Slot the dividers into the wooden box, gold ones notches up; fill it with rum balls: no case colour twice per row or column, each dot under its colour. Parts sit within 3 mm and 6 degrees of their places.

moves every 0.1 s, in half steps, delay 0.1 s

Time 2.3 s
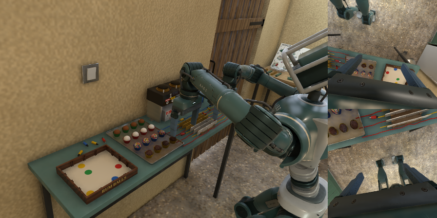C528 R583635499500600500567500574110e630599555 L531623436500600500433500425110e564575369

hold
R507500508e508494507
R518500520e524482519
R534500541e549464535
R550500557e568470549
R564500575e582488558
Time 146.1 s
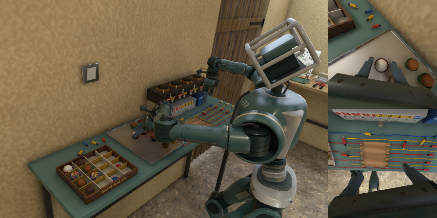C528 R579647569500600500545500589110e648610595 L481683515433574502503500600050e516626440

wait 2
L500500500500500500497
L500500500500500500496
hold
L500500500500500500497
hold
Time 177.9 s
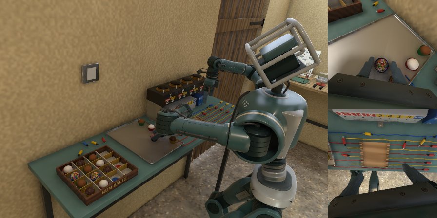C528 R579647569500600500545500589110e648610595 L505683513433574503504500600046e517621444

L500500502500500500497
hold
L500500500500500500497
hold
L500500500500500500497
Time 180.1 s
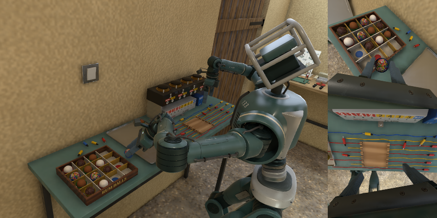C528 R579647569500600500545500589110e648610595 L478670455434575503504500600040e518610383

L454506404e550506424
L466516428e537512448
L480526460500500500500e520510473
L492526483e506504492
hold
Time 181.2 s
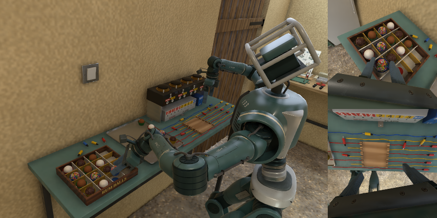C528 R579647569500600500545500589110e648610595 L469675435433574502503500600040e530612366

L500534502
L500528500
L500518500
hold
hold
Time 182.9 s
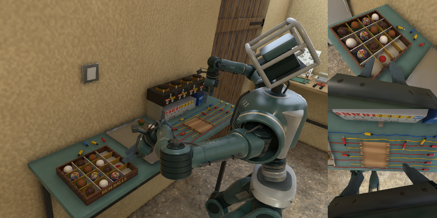C528 R579647569500600500545500589110e648610595 L480674456433574506509500600043e521612378

L565502624500508500500
L565500624500508500500
L565500624500510498500e482504630
L564500622500510498500e492504629
L564500622500510500500e504506629
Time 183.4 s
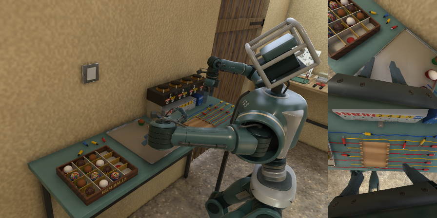C528 R579647569500600500545500589110e648610595 L497674489434574511517500599043e511613411

L567500624502510500500
L563500619502508500500
L559500607500508500500
L544508582500508500500
L526520549
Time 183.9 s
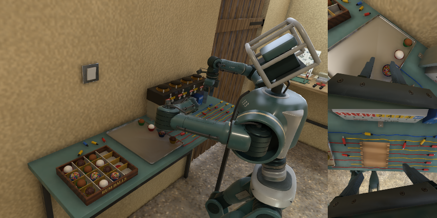C528 R579647569500600500545500589110e648610596 L513674520435574516524500597043e516615443

L512522524
hold
hold
hold
hold
hold
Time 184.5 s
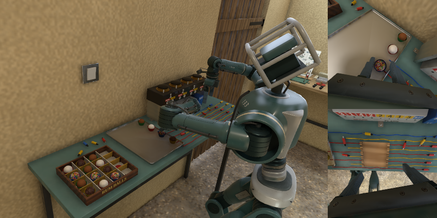C528 R579647569500600500545500589110e648610595 L516677525435574517525500597043e519618450

hold
L498512499500500500507
L496526499
L496532499
L500528500
L500516500
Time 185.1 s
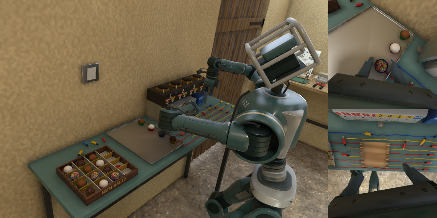C528 R579647569500600500545500589110e648610595 L515682525435574517525500597050e519620450

hold
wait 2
L500500500500500500497
L500500500500500500496
hold
L500500500500500500497
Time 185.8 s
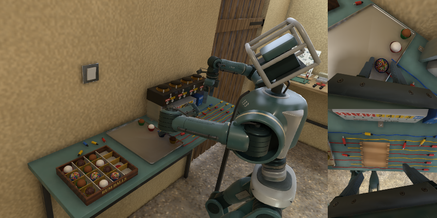C528 R579647569500600500545500589110e648610595 L515683525435574517526500597046e519622450

hold
L500500500500500500497
hold
hold
L500492500500500500497
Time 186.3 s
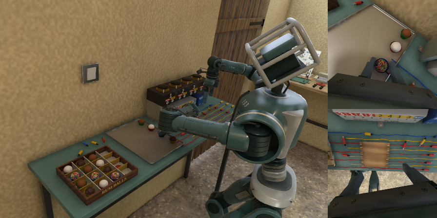C528 R579647569500600500545500589110e648610595 L515683525435574517526500597041e519622450

L500476500
L494456493500500500496
L479440482500498500509
L455442466500496500500
Re500502500 L427460443500494500500e474466432
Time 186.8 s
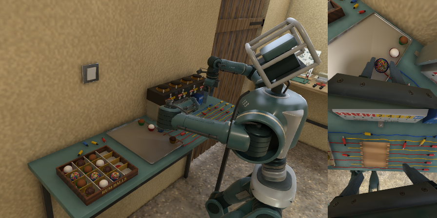C528 R579647569500600500545500589110e648610595 L512673522435574517525500597040e518617447

L409480427500490500500
L403494422500490500500
L403500422500490500500
L401500421500490500500
L401500421500490500500
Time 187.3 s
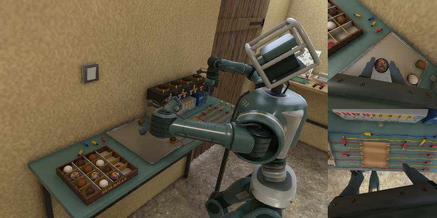C528 R579647569500600500545500589110e648610595 L488670503434574511516500599041e512612426

L401500423500490502500
L401500423500490502500e502496438
L403500422500490500500e503496446
L411502429500490500500e504498458
L421510437500492500500
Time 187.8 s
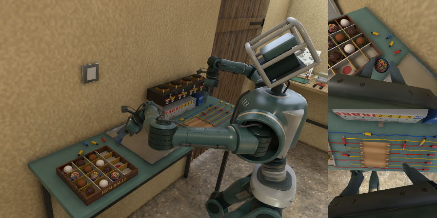C528 R579647569500600500545500589110e648610595 L461669481433574505507500600041e512612408

L442518454500494500500
L469526474500496500500
L487524491
L495512497
hold
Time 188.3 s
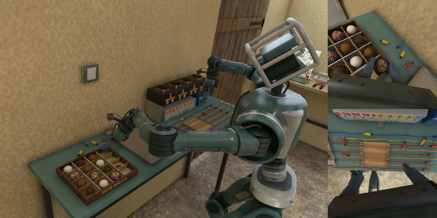C528 R579647569500600500545500589110e648610595 L450675473433574502503500600041e512614403

hold
L502500501
hold
hold
hold
L497514497
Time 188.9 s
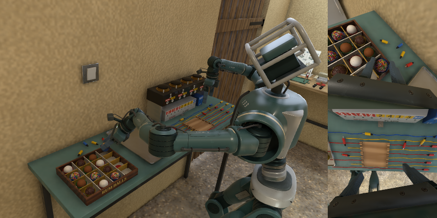C528 R579647569500600500545500589110e648610596 L450675473433574502503500600041e512614403

L493528496
L495534497
L498528500
L500516500
L500506500
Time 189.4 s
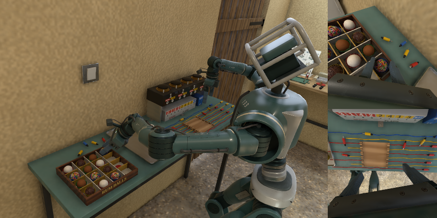C528 R579647569500600500545500589110e648610595 L450682472433574502503500600041e512617404

hold
hold
hold
L500498500500500500510
L500498500500500500503
L500490500
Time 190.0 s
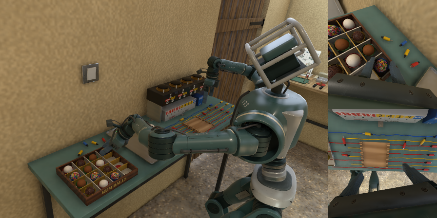C528 R579647569500600500545500589110e648610596 L450682472433574502503500600046e512618404

L500476500
L516464506
L544464520500502500500
L575474538500504500500
L598486549500504500500e495488522
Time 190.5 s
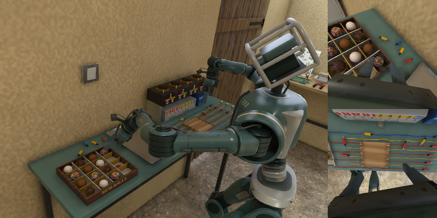C528 R579647569500600500545500589110e648610596 L456675475433574503504500600044e512615403

L612496554498504500500e494494534
L614502555498504500500e494500545
L614504557500504500500e495502557
L614502555500504500500
L614500555500506500500
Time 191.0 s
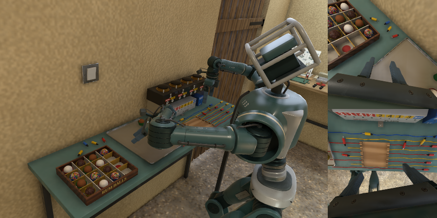C528 R579647569500600500545500589110e648610596 L486674490433574506508500600044e511614413

L614500557500506498500
L614502555500504498500
L614502555500504500500
L607502552500504500500
L596502547500504498500e528506584
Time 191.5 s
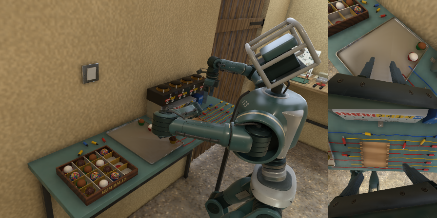C528 R579647569500600500545500589110e648610596 L517674505433574509513500599044e514617435

L570508535e526490568
L542520521500502500500e519486545
L519522510
hold
hold
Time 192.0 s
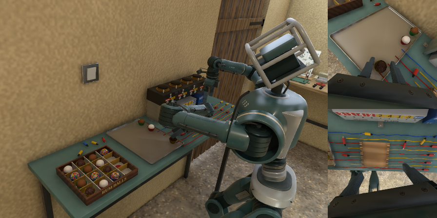C528 R579647569500600500545500589110e648610596 L530677512434574510515500599044e519616451

hold
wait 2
L500512500500500500507
L500524500
L500528500
L500526500
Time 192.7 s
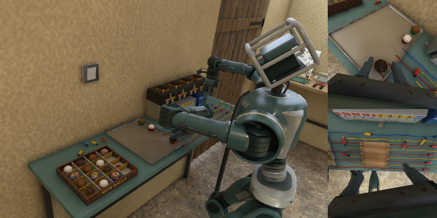C528 R579647569500600500545500589110e648610595 L530680512434574510515500599051e520618451

L500516500
hold
hold
L500500500500500500497
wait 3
L500500500500500500496
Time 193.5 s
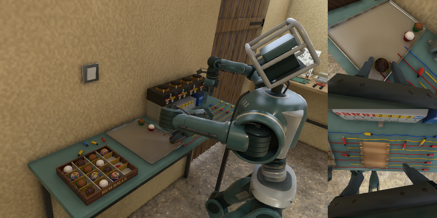C528 R579647569500600500545500589110e648610595 L530683512434574510515500599051e520620451

hold
L500500500500500500497
hold
L500500500500500500497
hold
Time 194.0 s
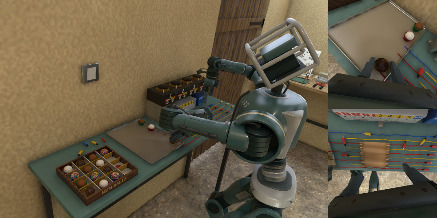C528 R579647569500600500545500589110e648610595 L530683512434574510515500599044e520620451

L500500500500500500497
hold
L500496500
L500484500500500500496
L497466497500500500509
L483446488
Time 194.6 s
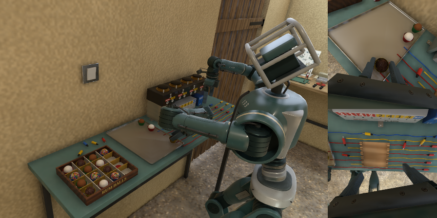C528 R579647569500600500545500589110e648610595 L530681512434574510515500599040e520619451

L463438476
L434454456500498500500
L409476437500494500500
L394490429500494500500
L393498429500494500500
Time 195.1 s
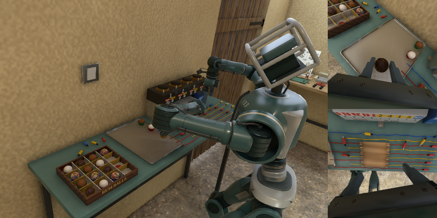C528 R579647569500600500545500589110e648610595 L514670501434574508512500599041e514611436

L394500429
L394500429499496502500
L394498429500494502500e504490413
L394498429500494500500e509490416
L396500428500494500500e511496427
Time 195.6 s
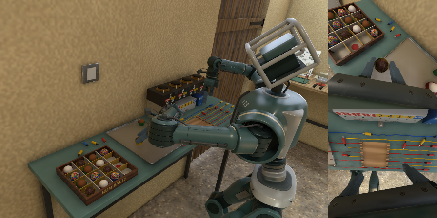C528 R579647569500600500545500589110e648610595 L485669481433574505508500600041e512609409

L399502430
L407504436500496500500
L421510447500496500500
L451520467
L476526485
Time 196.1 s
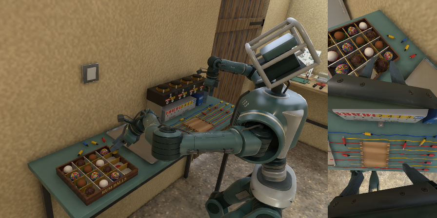C528 R579647569500600500545500589110e648610595 L461671464433574503504500600041e515609393

L492520494
hold
hold
hold
hold
L500514502
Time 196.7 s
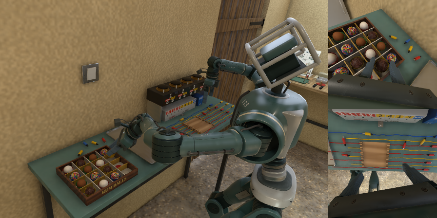C528 R579647569500600500545500589110e648610595 L459675463433574503504500600041e515611392

L502530501500498500500
L502536500
L500530500
L500518500
hold
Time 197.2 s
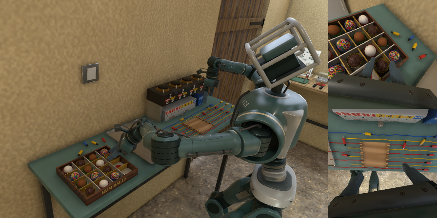C528 R579647569500600500545500589110e648610595 L460682463433574502503500600041e514614394

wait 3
L500500500500500500510
L500500500500500500503
L500490500
L500472502
L511462520502504500500
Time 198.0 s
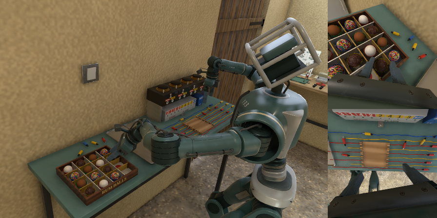C528 R579647569500600500545500589110e648610595 L460680463433574502503500600044e514614394

L530464555502510500500e493480524
L548474587500516500500e487484557
L559488609498520500500e485490576
L566500620500520500500
L566498622500520500500
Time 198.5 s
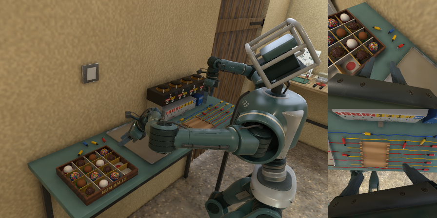C528 R579647569500600500545500589110e648610595 L470674483434574510516500599044e512610403

L566500622500522500500
L566502622500522500500
L568502621500522500500
L568500621500522500500e517504599
L565500616502522500500e525500595
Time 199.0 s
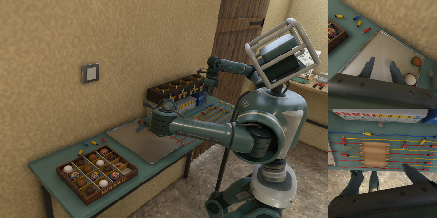C528 R579647569500600500545500589110e648610595 L488674516437574523535501594044e512612429

L558500605502520500500
L544508580500514500500
L526516549500508500500
L513520521
L504512507502502500500
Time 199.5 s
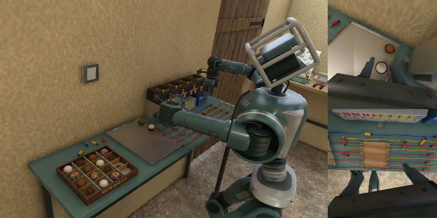C528 R579647569500600500545500589110e648610595 L500676538441574531546501589044e519614449

hold
hold
hold
hold
L501512498498500500507
L501526498
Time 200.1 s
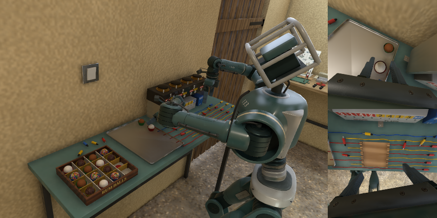C528 R579647569500600500545500589110e648610595 L500677538441574532547500588044e519615450

L502532500
L500528500
L500518500
hold
hold
